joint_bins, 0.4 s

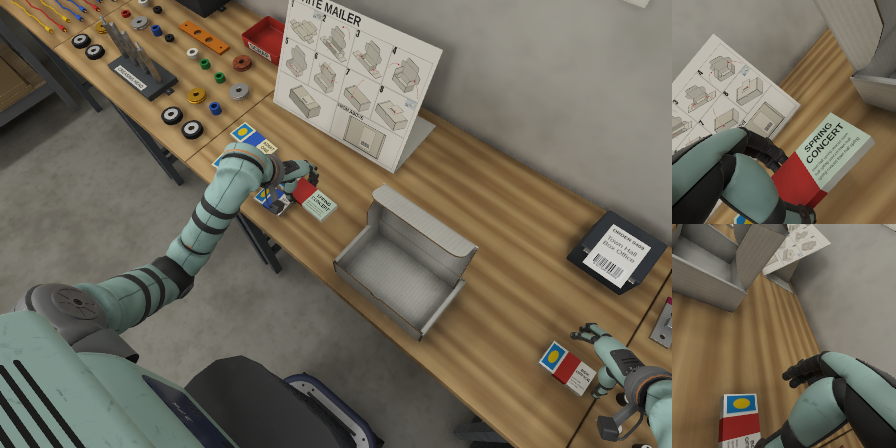R joints 33 65 -20 91 105 -75 -3, 521 -355 955, 0 0 -100, 75 66 0, 80, tips 13 -7 104, 18 85 105, 3 86 106. L joints 25 22 2 115 61 -118 48, 497 261 947, 1 0 -100, -99 10 -1, 45, tips 13 -9 105, 17 -67 106, 3 -67 105. Torso joints 284. Base. Camera 213 -143 1678, 32 35 -88, 63 -77 -8

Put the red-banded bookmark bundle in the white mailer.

125 134 120 148 78 145 208 255 128 128 128 128 128 128 128 128 128 119 98 88 161 105 92 179 95 128 128 128 128 128 128 128 128 128 128 128 128 128
